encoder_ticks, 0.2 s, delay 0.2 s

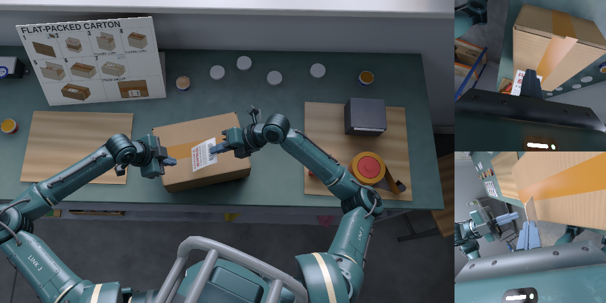R joints 47 36 -49 101 91 -68 -133, 461 -37 220, 2 77 -64, -1 -64 -77, 0. L joints 81 47 -93 105 97 -57 -31, 452 94 183, 4 -49 -87, 100 9 -1, 0. Torso joints 488. Base. Camera 122 -33 1265, 30 -4 -95, -12 -99 0
2586,2462,1493,3199,3089,1276,533,0,2975,2578,985,3244,3150,1404,1695,0,488,0,0,2048

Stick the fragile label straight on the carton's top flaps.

2608,2399,1468,3147,3095,1249,487,0,2971,2567,983,3240,3141,1410,1704,0,488,0,0,2048
